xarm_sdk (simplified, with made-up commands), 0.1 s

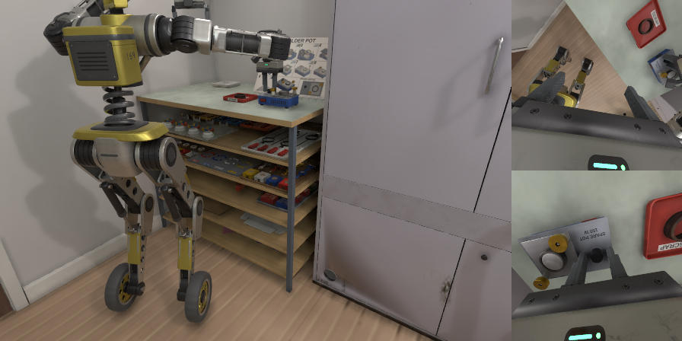R 431 -435 914, 0 0 -100, 43 90 0, 36. L 320 -142 1166, 0 0 -100, 20 -98 0, 110. Base. Camera -974 -631 1156, 90 17 -41, 18 -98 -3
right.set_servo_cartesian([430.6, -435.1, 913.9, 179.9, 0.0, 154.7])
right.set_gripper_position(278)
left.set_servo_cartesian([320.4, -141.6, 1166.0, 179.9, 0.1, 11.4])
left.set_gripper_position(850)
base.move(0.0, 0.0, 0.0)

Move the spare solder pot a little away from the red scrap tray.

right.set_servo_cartesian([430.7, -435.1, 926.9, 179.9, -0.1, 154.7])
base.move(0.1, 0.1, 0.0)
